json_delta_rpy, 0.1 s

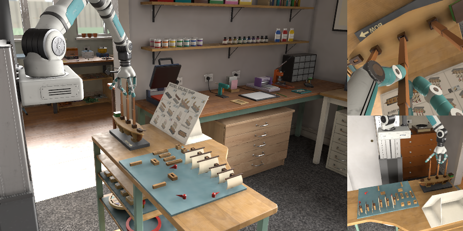R 489 410 278, 4 1 -100, 96 27 4, 11, tips 0 -12 146, 112 -37 130, 11 15 147, -5 8 147, -112 -36 130. Base. Camera -27 -1207 703, 42 85 -31, 90 -44 2

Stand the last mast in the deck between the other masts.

{"arm": {"position": {"x": 0.1, "y": 0.1, "z": -1.1}, "grip": 0.00}}
